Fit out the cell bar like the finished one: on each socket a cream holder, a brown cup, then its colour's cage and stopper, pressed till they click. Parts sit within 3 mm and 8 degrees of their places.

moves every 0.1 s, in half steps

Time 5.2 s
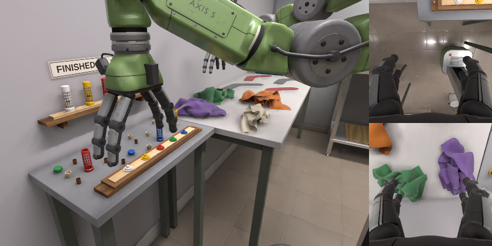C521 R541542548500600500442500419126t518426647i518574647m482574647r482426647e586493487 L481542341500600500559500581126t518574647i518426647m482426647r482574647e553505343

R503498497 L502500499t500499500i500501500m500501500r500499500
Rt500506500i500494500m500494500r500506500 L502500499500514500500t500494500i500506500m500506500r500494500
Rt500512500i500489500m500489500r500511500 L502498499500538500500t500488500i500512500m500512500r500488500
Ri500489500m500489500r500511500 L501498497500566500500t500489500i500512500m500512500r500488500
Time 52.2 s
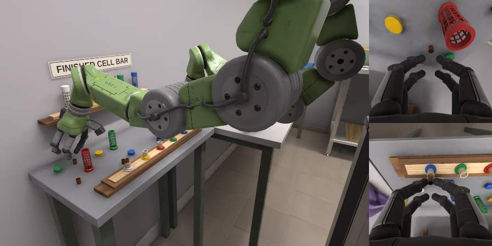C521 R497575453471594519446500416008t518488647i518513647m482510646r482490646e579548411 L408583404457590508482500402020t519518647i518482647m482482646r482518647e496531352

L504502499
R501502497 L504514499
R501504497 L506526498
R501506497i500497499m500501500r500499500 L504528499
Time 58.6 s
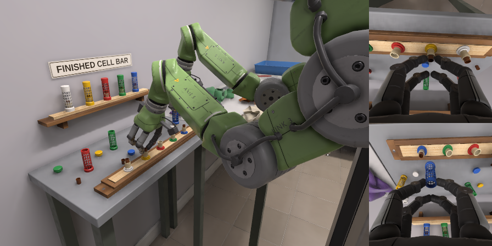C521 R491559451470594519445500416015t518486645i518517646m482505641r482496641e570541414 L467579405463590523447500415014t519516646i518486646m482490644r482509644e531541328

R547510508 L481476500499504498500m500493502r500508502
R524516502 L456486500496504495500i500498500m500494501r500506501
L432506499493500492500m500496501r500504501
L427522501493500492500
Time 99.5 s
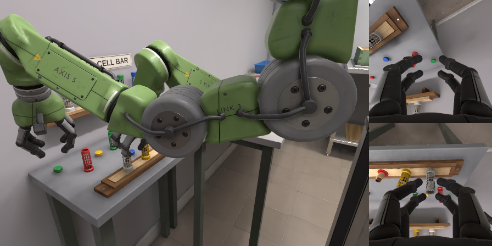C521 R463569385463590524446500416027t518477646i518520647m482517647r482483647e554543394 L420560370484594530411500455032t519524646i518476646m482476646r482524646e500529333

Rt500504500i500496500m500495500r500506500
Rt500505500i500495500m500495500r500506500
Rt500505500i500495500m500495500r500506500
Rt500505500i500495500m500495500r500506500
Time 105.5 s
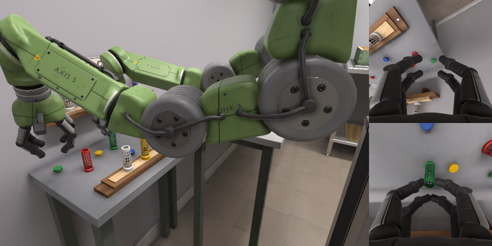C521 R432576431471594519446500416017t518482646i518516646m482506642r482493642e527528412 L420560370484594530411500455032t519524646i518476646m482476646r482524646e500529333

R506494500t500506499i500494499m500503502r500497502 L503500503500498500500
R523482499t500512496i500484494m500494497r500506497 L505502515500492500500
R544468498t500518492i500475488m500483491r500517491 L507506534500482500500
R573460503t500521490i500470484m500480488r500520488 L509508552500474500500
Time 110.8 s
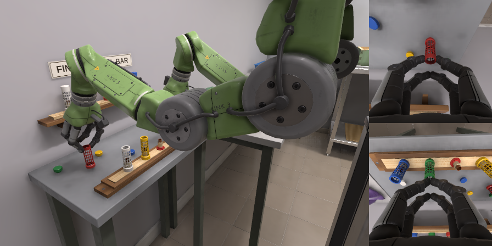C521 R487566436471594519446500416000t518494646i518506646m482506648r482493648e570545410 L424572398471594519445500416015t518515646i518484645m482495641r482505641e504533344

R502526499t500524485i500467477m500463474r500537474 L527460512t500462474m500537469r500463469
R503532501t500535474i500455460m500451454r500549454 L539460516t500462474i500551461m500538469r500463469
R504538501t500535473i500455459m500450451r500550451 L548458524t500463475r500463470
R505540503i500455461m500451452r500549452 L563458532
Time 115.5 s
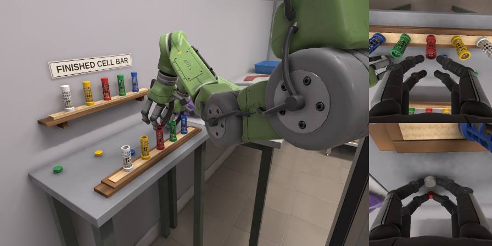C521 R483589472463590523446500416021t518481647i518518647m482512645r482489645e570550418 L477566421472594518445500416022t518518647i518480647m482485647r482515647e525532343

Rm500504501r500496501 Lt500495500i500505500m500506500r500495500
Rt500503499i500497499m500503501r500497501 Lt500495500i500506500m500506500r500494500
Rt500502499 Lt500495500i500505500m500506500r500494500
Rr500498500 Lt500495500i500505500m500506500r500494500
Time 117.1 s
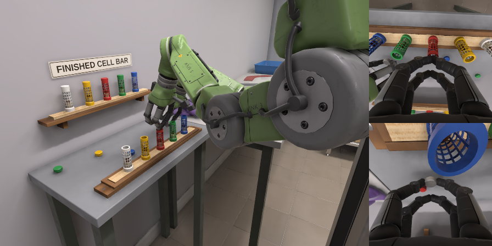C521 R482581465463590524446500416017t518484645i518517646m482505641r482496641e569549416 L477568422472594520446502416000t518505646i518497642m482496646r482504646e525533343

R487480467 L497488491t500499496i500504497m500508492r500492492
R487482467 L482472483499504503500t500517501i500481504m500483500r500517500
R490480463 L464460474501508504500t500518502i500479504m500480501r500520501
R492478463 L441466456501514502500i500480504
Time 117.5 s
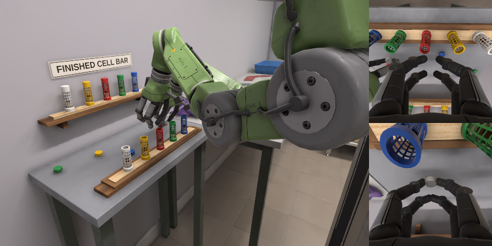C521 R479578458463590524446500416017t518484645i518517646m482505641r482496641e568549415 L472563418472594520442500418022t518520646i518482646m482482646r482518646e524532342

R492480463 L421476442500518500500t500507501
R490482463 L406484434500520500500
R487480462 L402488434499522503500i500499500
R480472441 L402490436499522503500
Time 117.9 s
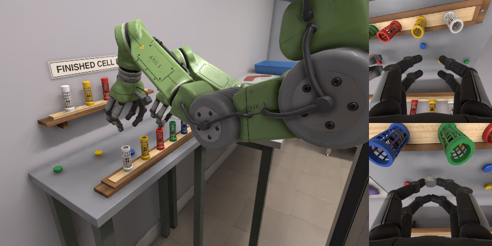C521 R476574450463590524446500416017t518484645i518517646m482505641r482496641e567548413 L453560405476594524431500428033t518524647i518476647m482476647r482524647e519531340

R475464420 L405492437498522501500
R473460406 L406492434500520500500
R471460402 L406494432501520502500
R471462402 L406498434501522502500
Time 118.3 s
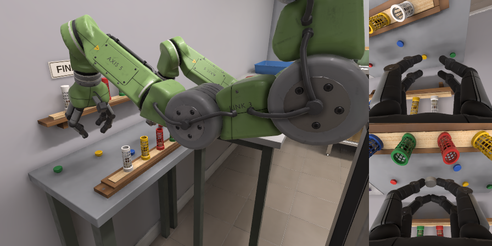C521 R470566431463590524446500416017t518484645i518517646m482505641r482496641e562545409 L433559392480594528420501439033t518524647i518476647m482476647r482524647e509530339

R469464403e478486486 L407498436499522503500e431494496
R469468401t500537477i500447458 L408500438499520503500
R469472401 L415502442499518503500
R471476400 L434506453501514502500
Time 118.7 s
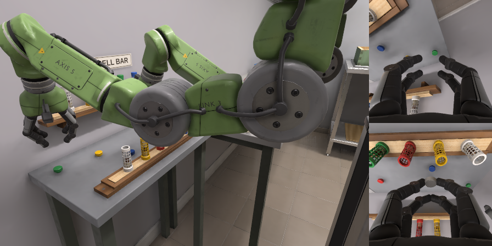C521 R463560411463590524446500416017t518484645i518517646m482505641r482496641e555541403 L414559380484594530412501452033t518524647i518476647m482475647r482524647e495527338

R473484401 L455508467501510502500
R475494405 L480506484
R476506415 L497500497499502503500
R484522440
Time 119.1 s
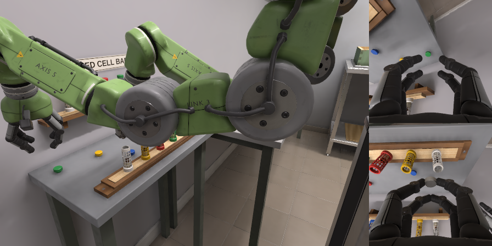C521 R457560392464590524446501416017t518484645i518517646m482505641r482496641e548537396 L410561376484594531411500455033t518524647i518476647m482475647r482524647e490526337

R491530467
R498524488 L503498501
hold
hold
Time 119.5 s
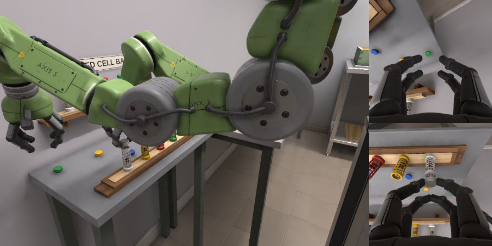C521 R456564389463590524446500416017t518484645i518517646m482505641r482496641e547538394 L409561377484594531411500455033t518524647i518476647m482475647r482524647e490526337

hold
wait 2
R505498503 L505498503
hold
hold
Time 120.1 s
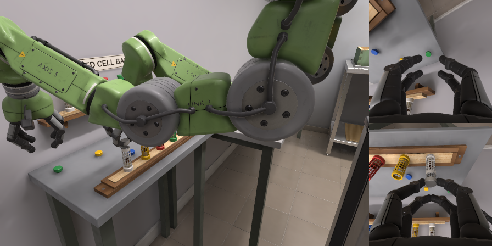C521 R457564389463590524446500416017t518484645i518517646m482505641r482496641e548538394 L410561377484594531411500455033t518524647i518476647m482475647r482524647e490526337

L503496501
hold
R503500501
R502504499
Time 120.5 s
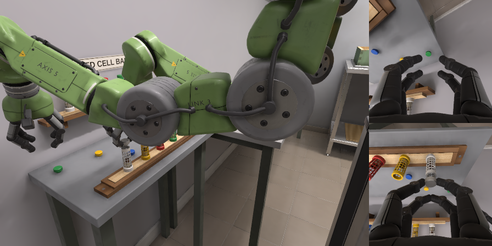C521 R457564389463590524446500416017t518484645i518517646m482505641r482496641e548538394 L410560377484594531411500455033t518524647i518476647m482475647r482524647e490526337

R502508499t500529484i500456471m500470479r500530479
R502508499t500511496i500483493m500488494r500512494
R502508499t500499500i500500501m500500501r500500501
R502508499t500499500i500501500m500501500r500499500
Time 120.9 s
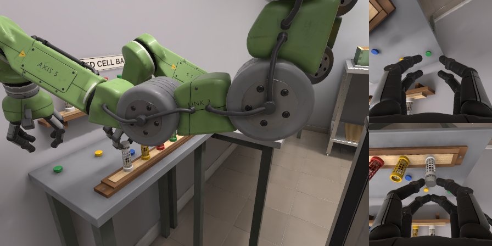C521 R456566389463590524446500416019t518483646i518518647m482506642r482495642e548539394 L410560377484594531411500455033t518524647i518476647m482475647r482524647e490526337

R502506499t500498500i500501500m500501500r500499500
R503504501t500498500i500501499m500501499r500499499
R503502501t500497499i500503499m500503499r500497499
R504500499t500497499
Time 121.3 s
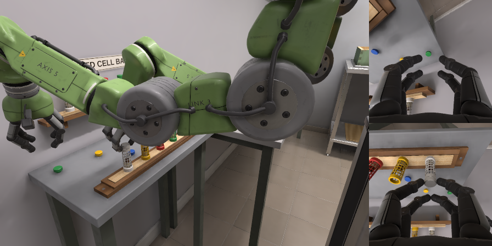C521 R456567389463590524446500416024t518480646i518521647m482508642r482493642e548540394 L410560377484594531411500455033t518524647i518476647m482475647r482524647e490526337

R504494499t500498500m500504501r500496501
R502484499t500500501m500509503r500491503
R503476501t500499502i500498501m500506505r500493505
R503476501t500503501i500496501m500503504r500497504
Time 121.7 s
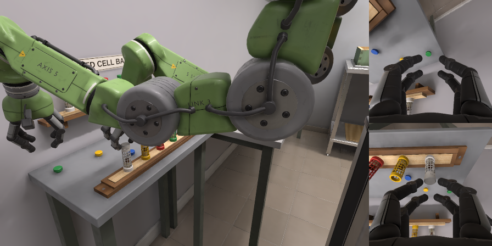C521 R456565389463590524446500416028t518478646i518523646m482515645r482485644e548539394 L410560377484594531411500455033t518524647i518476647m482475647r482524647e490526337

R503484501t500504500i500496500r500500502
R503492501t500505500i500494500m500496501r500503501
Rt500505500i500494500m500495500r500505500
Rt500504500m500494500
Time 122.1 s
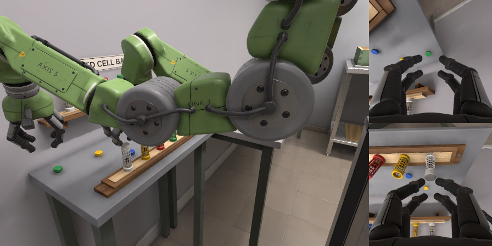C521 R456563389463590524446500416018t518483647i518517647m482514647r482486647e547538394 L410560377484594531411500455033t518524647i518476647m482475647r482524647e490526337

Rt500505500i500494500m500494500r500505500
Rt500505500i500494500m500494500r500505500
Rt500505500i500494499m500494499r500505500
R502498499t500505500i500494500r500505500
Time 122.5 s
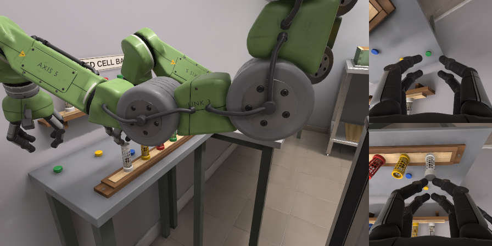C521 R456563389463590524446500416005t518489647i518510647m482507647r482492647e547538394 L410560377484594531411500455033t518524647i518476647m482475647r482524647e490526337

Rt500505500i500494500r500504500
R502506499t500505500
R504512499t500503499i500494498m500494498r500507497
R504518501t500516492i500477487m500475487r500526486
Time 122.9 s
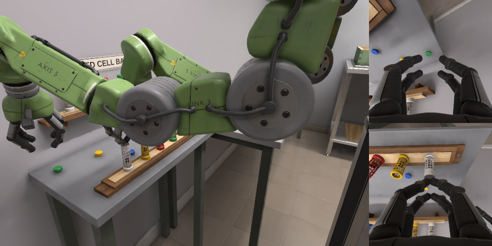C521 R456563389463590523446500416000t518493647i518506647m482507647r482494647e547538394 L410560377484594531411500455033t518524647i518476647m482475647r482524647e490526337

R504526501t500529480i500460468m500458468r500542467
R503532501t500537471i500452454m500450452r500550451
R503536501t501536472i500453455
R503540503t501535473i500453456r500549452
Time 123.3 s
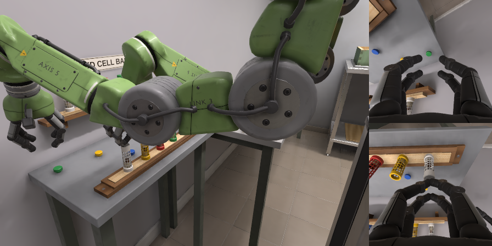C521 R456564389462590523446499416000t517495645i518504645m482504646r482496646e547538394 L410560377484594531411500455033t518524647i518476647m482475647r482524647e490526337

R505536503t501534474i500454458m500452454r500548454
R505518503t501524484i500465473m500463470r500537470
R504494505t501500497i500494494m500493492r500508492
R499480522501496496500t501482502i500517502m500517500r500483500
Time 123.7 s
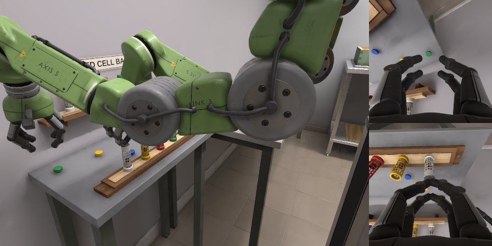C521 R456564389464590523446500416000t518495645i518504644m482505646r482495646e547538394 L410561377484594531411500455033t518524647i518476647m482475647r482524647e490526337

R495472542498492494500t501481502i500520502m500520501r500481501
R492488570495484491500 L506494500500500500500
R488514590491478486500
R484540598490476484500r500496500
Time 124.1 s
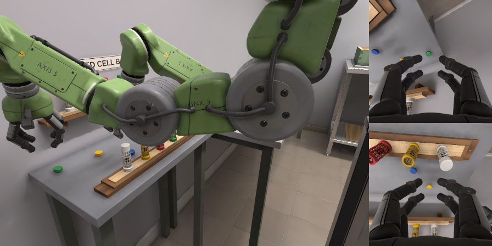C521 R454563401468593516455500411030t519476647i518523646m482523646r482477647e544536400 L410560377484594531411500455033t518524647i518476647m482475647r482524647e490526337

R482556592492478484500
R486572577496482487500
R492578558497486491500
R498570532498492494500
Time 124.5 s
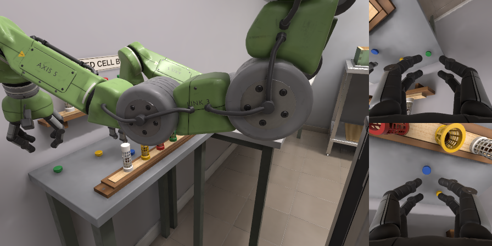C521 R451577417476597508467500405032t519476647i518524646m482524646r482476646e540537408 L410561377485594531411500455033t518524647i518476647m482475647r482524647e490526337

R501554516499496498500
R503528503
hold
hold
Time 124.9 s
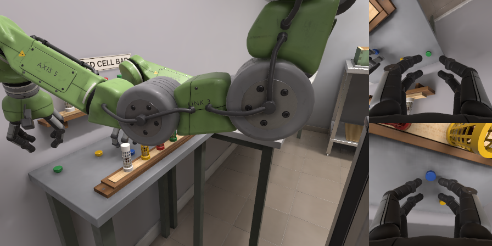C521 R451584419477597507469500405032t519476647i518524646m482524646r482476646e541538409 L410560377485594531411500455033t518524647i518476647m482475647r482524647e490526337

hold
R500514500
R500528500
R502530499
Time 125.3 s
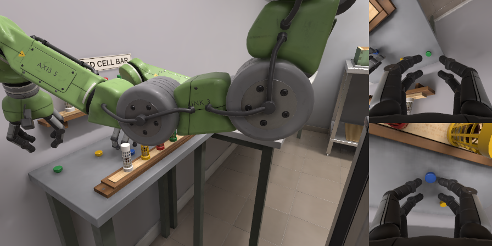C521 R450587419477597508469500405032t519476647i518524646m482524646r482476646e541539409 L410560377485594531411500455033t518524647i518476647m482475647r482524647e490526337

R502520499
R504510501
hold
hold
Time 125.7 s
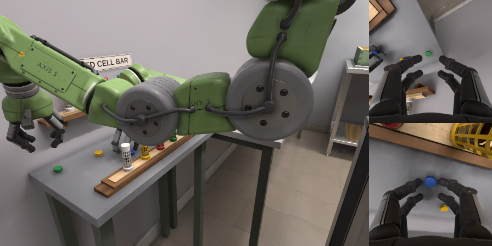C521 R451590419477597508469500405032t519476647i518524646m482524646r482476646e541540409 L410560377485594531411500455033t518524647i518476647m482475647r482524647e490526337

Rt500503500i500498500m500498500r500502500
R502500499t500505500i500495500m500495500r500505500
hold
Rt500504500i500495500m500495500r500505500
Rt500504499i500495499m500495499r500505499
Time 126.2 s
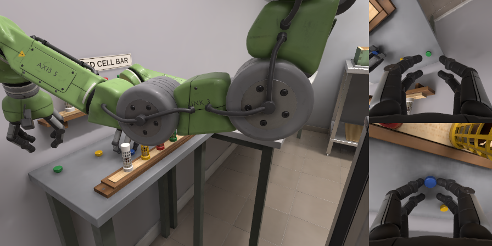C521 R450590419477597508469500405023t519480647i518520647m482520646r482480646e541540409 L410560377485594531411500455033t518524647i518476647m482475647r482524647e490526337

Rt500514495i500481493m500481493r500519493
Rt500522490i500469485m500471485r500529485
Rt500520491i500471486m500476488r500524488
Rt500517493i500476489m500489495r500511495
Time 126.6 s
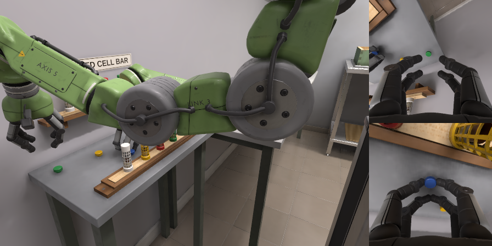C521 R450590419477597508469500405018t519483646i518517646m482505641r482495641e541540409 L410560377485594531411500455033t518524647i518476647m482475647r482524647e490526337

Rt500513496i500481493m500495499r500505499
Rt500511496i500485494m500498500r500502500
R503494501t500513495i500482493m500495498r500505498 L503500503500498500500
R506470504t500525487i500465481m500479487r500521487 L509508520500492500500
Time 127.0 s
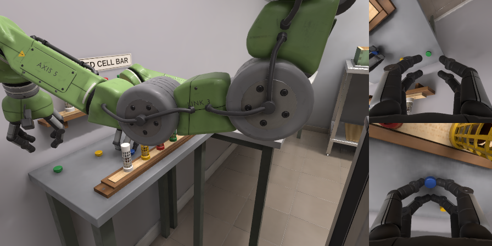C521 R450590419477597508469500405019t519482646i518518646m482506642r482494642e541540409 L410561377484594531411500454033t518524647i518476647m482475647r482524647e490526337

R513444508500502500500t500537477i500451464m500464472r500536472 L515516539500486500500
R533424523500504500500t500539474i500449460m500462469r500537469 L525526561500480500500
R553418537500508500500i500449460r500537469 L529534579501474502500
R570424550500512500500t499538476i500448460r500537470 L531540587501470502500
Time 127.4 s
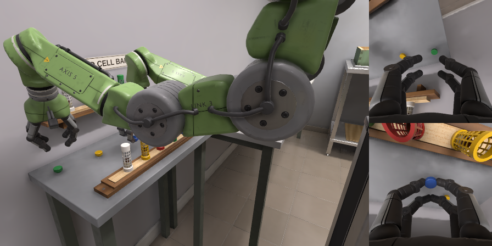C521 R456576423477597508466500406017t519485645i518517646m482504641r482495641e544539410 L413566388481594528418500443033t518524647i518476647m482475647r482525647e494529341

R580434557500514500500 L532542588500468500500
R586448562499514498500 L531542587500468500500
R589458565499514498500 L530544585501470502500
R592466568501514497500 L529544579501472502500
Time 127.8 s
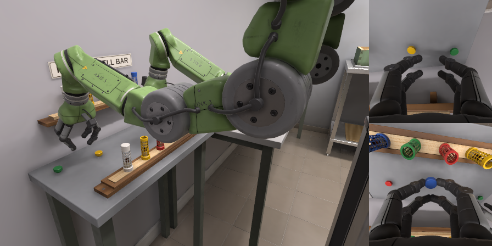C521 R473565435477597510457499409017t518485645i518517646m482504641r482495641e555539414 L419575406475594523433500426033t518524647i518476647m482475647r482525647e498531349

R594474568501516497500 L526540571501474502500
R594486566501516497500 L520534554501480502500
R586498562499514498500 L516528535503488501500
R566514547499510498500 L508516516502494499500
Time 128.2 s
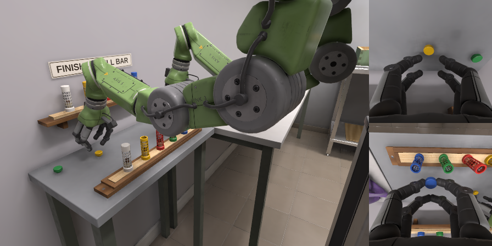C521 R491561449478597512449499414017t518485645i518517646m482504641r482495641e566540415 L423583418471594519445499417033t518524647i518476647m482475647r482525647e499532355

R544522530501508497500
R523518513 L500498500
R508508504
hold
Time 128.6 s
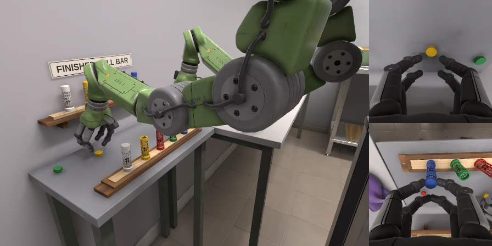C521 R497565453480597513446500416017t518485645i518517646m482504641r482495641e570541415 L423584419471594518446500416033t518524647i518476647m482475647r482525647e499532355

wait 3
L501498497
R501500497
hold
R501498497
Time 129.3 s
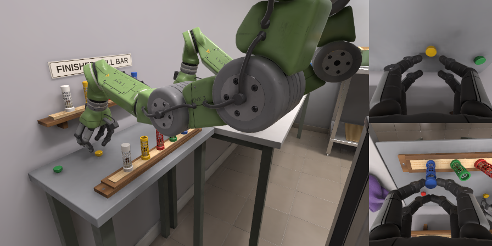C521 R497565453480597513446500416017t518485645i518517646m482504641r482495641e570542415 L423584418472594519445500416033t518524647i518476647m482475647r482525647e499532355

hold
Ri499448459
R501502497 L501506497
R503506497 L501520497
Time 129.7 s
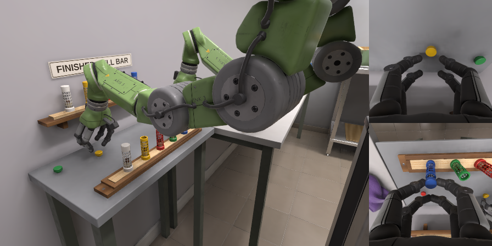C521 R497565452480597513446500416017t518485645i518517646m482504641r482495641e570542415 L423584418471594519445500416033t518524647i518476647m482475647r482525647e499532355

R503508497t501520490i499469484m500479487r500521487 L501530497
R503508497t500501500i500499500m500499500r500501500 L501526497
R502506499t500499500i500501500m500501500r500499500 L502516499t500494500i500505500m500505500r500495500
R502506499t499499500i500501500m500501500r500499500
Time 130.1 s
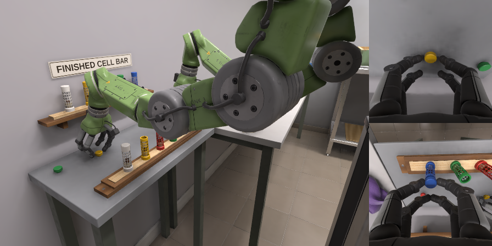C521 R497567452480597513446500416021t518483646i518520647m482506642r482494642e571543414 L423590418472594519445500416031t518524647i518476647m482476647r482524647e499533355

R502506499t500499499i500501499m500501499r500499499 Li500505500m500506500r500495500
R501504497t500498500i500501500m500501500r500499500 Lt500497499i500505499m500505499r500495499
R499500498t500496500i500503500m500502500r500497500 Lt500489496i500516495m500515495r500485495
R499498498m500502500r500498500 Lt500483493i500524490m500523490r500477490
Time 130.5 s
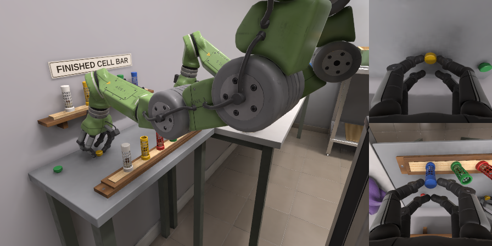C521 R497568452480597513446500416025t518480646i518521646m482508642r482492642e571543414 L423590418471594519445500416021t518518646i518481647m482484646r482516646e499533355

R499490498t500498500i500501500m500506501r500494501 L501500497i500522491m500519492r500481492
R501478497m500510503r500491503 Lt500486495i500519493m500508497r500492497
R502472499t501503501i500496500m500504505r500496505 Lt500490497i500514495m500501500r500499500
R502478499m500502504r500498504 Lt500493498i500511497m500498502r500502502
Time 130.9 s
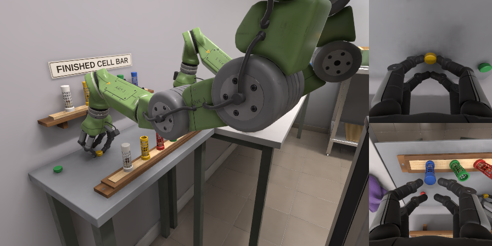C521 R497565452480597513446500416027t518479646i518522646m482516645r482484645e570541415 L423590418472594519445500416019t518517646i518482646m482494642r482506642e499534355

R502488499t500503501i500496500 Lt500494498i500508497m500496502r500504502
Rt500505500i500496500m500495500r500505500 L502498499t500495498i500506498m500495502r500505502
Rt500505500i500496500m500495500r500505500 Lt500496499i500505499m500494502r500506502
Rt500505500i500496500m500494500r500505500 Lt500497500i500505499r500505502
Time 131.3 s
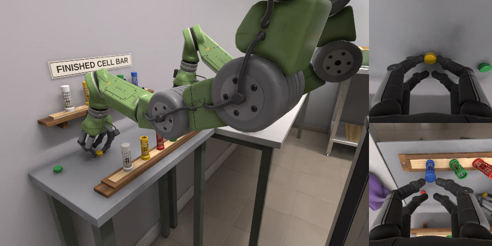C521 R497563452480597513446500416017t518484647i518517646m482512647r482488647e570541415 L423590418472594519445500416020t518518647i518481647m482489645r482511644e499533355

Rt500505500i500496500m500495500r500505500 Li500504499m500496501r500504501
Rt500505500i500496500m500494500r500505500 Lt500498499m500497501r500503501
Rt500505500i500496500m500495500r500506500 Li500503499
Rt500505500i500495500 Lm500498501
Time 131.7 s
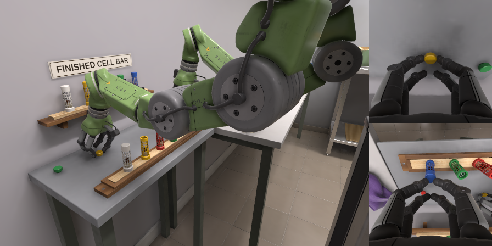C521 R497563452480597513446500416007t518490647i518513646m482507647r482493647e570541415 L423590418472594519445500416021t518518647i518481647m482485646r482515646e499533355

R501502497t500505500i500495500 L509488495t500488496i500516494m500512495r500488495
R501510497t500505500i500495500 L523470488t500475488i500535482m500530483r500470483
R503516497t500503500i500495500 L545452483t500463477i500549464m500544466r500456467
R503520497i500495500 L564440478t500461474i500552459m500538468r500462469
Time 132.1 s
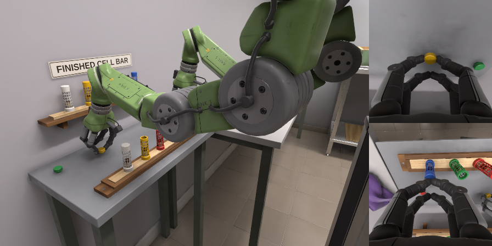C521 R497564452479597514446500416000t518495646i518508646m482507648r482493648e570541415 L428585416471594519445500416017t518516646i518482646m482495641r482505641e503534352

R504528499t500514493i500479490m500476487r500524487 L578436476i500553459
R504536499t500528481i500462472m500458468r500541468 L584436474m500537470
R502538499t500537470i500452455m500449450r500550450 L587440475
R502540499t501535472i500453457m500450451r500549451 L587442475
